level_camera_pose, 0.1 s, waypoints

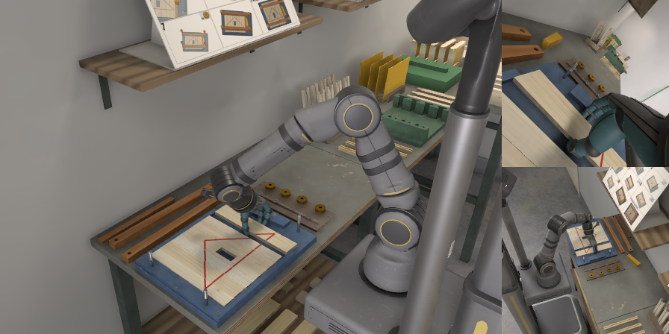R 4 776 960, 0 100 0, 66 0 75, 41, tips 13 12 105, 17 66 105, 3 66 105. Base. Camera 807, 0 53 85, 100 1 0
R501694490500600500566500575041t500500500i500500500m500500500 B500500500

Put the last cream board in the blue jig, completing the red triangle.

R500693489488598487565518574046t500497500i500502500m500502500
